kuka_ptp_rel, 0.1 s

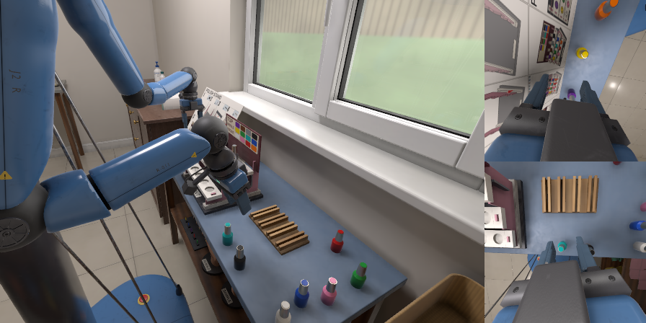R joints -12 -24 128 0 -81 1, 358 -154 145, 37 8 -93, 20 -98 -1, 42. L joints 40 20 80 6 -105 -128, 448 493 133, 0 -14 -99, -100 0 0, 64. Torso joints 737. Base. Camera 112 -607 535, 43 78 -46, 88 -47 3

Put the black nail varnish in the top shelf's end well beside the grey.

R: PTP_REL {A1 3.81, A2 -1.24, A3 -0.87, A4 0.47, A5 1.37, A6 -2.15}
